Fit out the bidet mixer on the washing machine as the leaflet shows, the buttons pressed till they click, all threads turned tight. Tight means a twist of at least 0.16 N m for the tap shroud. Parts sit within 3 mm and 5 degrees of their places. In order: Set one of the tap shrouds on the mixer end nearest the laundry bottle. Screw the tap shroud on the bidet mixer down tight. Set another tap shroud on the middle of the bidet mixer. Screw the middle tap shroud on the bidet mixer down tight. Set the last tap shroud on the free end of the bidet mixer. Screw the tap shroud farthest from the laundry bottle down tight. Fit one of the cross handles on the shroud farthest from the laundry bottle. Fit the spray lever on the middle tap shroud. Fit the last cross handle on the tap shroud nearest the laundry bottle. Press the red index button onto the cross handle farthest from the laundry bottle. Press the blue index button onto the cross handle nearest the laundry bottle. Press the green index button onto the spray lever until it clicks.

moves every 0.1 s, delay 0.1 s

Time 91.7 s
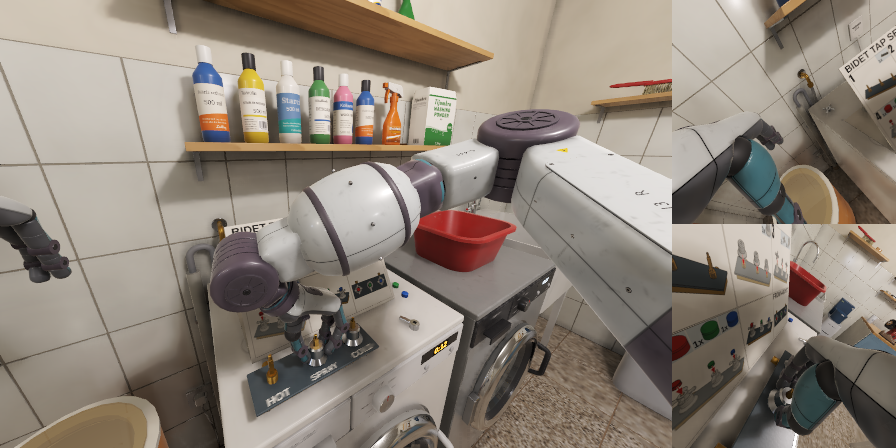C519 R491595338500600500578500563026t517532653i531577655m506579655e573504341 L402544308500600500542500409119t522514652i530370654m506370654e344536204 E475518

R500500499500452501500t501495500i500507500m500506500e542502492
R499500499500448501500t502496500i499508499m500505500e555520494
R499499498500447501500t503500500i499506499
R501500499500448502500t502503500i499501500
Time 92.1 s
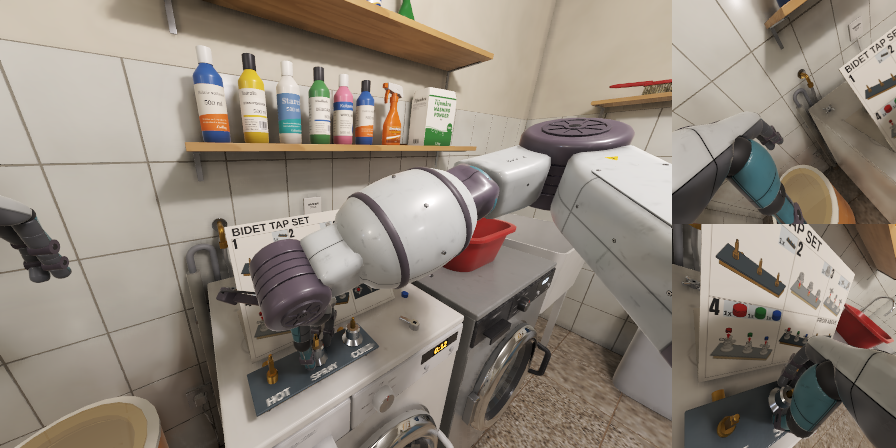C519 R491595338501600499518501598037t519527653i531585654m506585655e589507339 L402544308500600500542500409119t522514652i530370654m506370654e344536204 E475518

R500500499500449502500
R500499499500455502500t501502500e559534481
R500499499500464502500
R501500501500479502500t501501500
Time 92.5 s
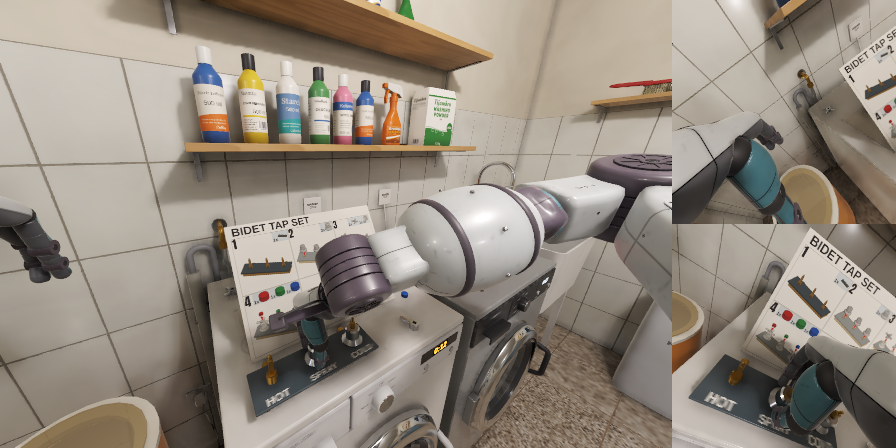C519 R490595337501600500452501588034t521530653i530585655m506585655e614519333 L402544308500600500542500409119t522514652i530370654m506370654e344536204 E475518

R500499501
hold
hold
Rt500501500i500498500m500498500
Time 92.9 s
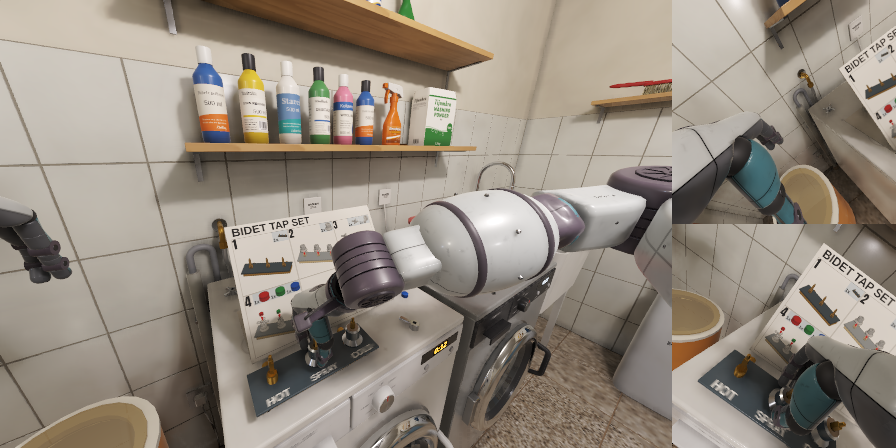C519 R491595338500600500442500581034t521531653i530585655m506585655e620523330 L402544308500600500542500409119t522514652i530370654m506370654e344536204 E475518

Rt500504500i500495500m500494500
R500501500500501500500t500504500i500495500
R500501500500502500500t500499500i500495500m500494500
R500500500500505500500i500495500m500494500
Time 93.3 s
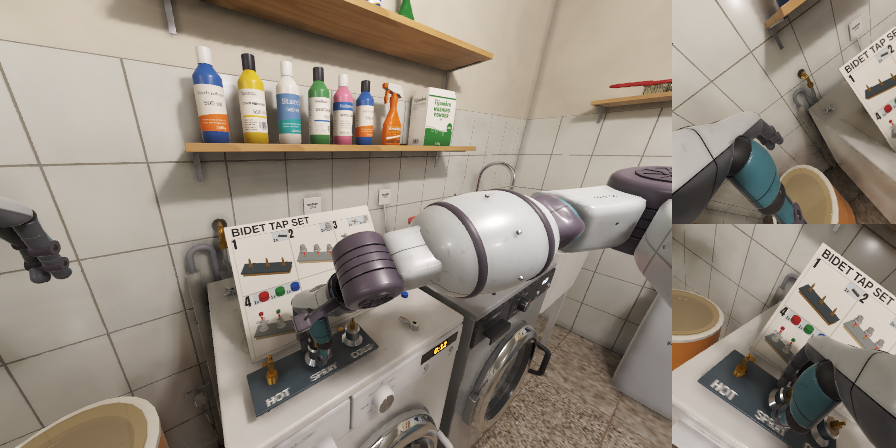C519 R491595338500600500442500582027t521533653i530580655m506580655e620523330 L402544308500600500542500409119t522514652i530370654m506370654e344536204 E475518

R500500500500510500500i500494500m500499500
R500501500500520500500t501510498i500495498m500497498
R501501500500530499500t502519496i500490496m501494497e465486515
R501501501500537499500t502525493i499485494m501490496
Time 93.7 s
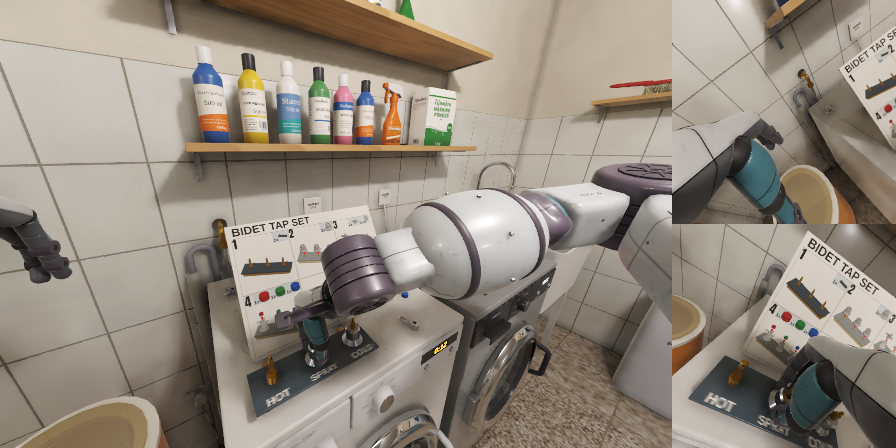C519 R490595338499600500461500592025t521534653i530577655m506580655e616522332 L402544308500600500542500409119t522514652i530370654m506370654e344536204 E475518

R501500501500541498500e448484519
R502500501500539498500t506523493i499487495m500488495
R502501501500533498500i499488496e457489512
R502501500500521498500t512523494
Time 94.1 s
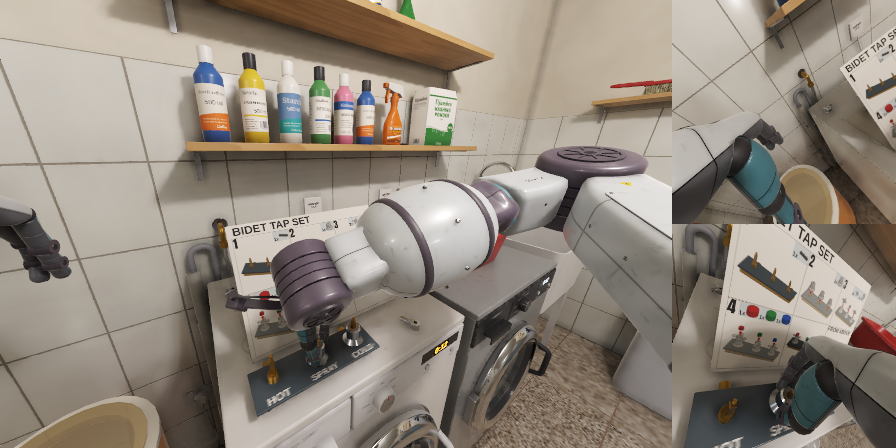C519 R491595338498600500516500599023t514534652i531574654m506580655e598516339 L402544308500600500542500409119t522514652i530370654m506370654e344536204 E475518

hold
hold
R504500499
Rt506517495i499493497m500491497 L501501500500499499500t500499500i500501500m500502500
